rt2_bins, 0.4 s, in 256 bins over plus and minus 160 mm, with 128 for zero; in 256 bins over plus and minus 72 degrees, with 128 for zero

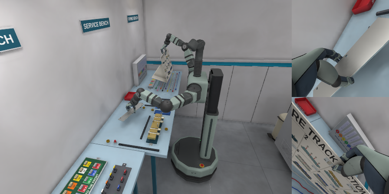R 420 -481 386, -25 0 -97, 97 0 -25, 0, tips 13 31 104, 18 41 105, 3 42 105, -11 41 102. L 592 300 74, -1 -3 -100, -95 32 0, 52, tips 13 -7 104, 20 -72 105, 6 -72 105, -8 -35 47. Base. Camera 126 1380 842, 25 -84 -48, -96 -26 -6

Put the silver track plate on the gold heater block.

0 128 128 128 128 128 128 255 128 128 128 128 128 128 128 128 128 128 128 128 69 157 142 129 127 138 136 128 128 128 128 128 128 128 128 128 128 128 128 128 128 128
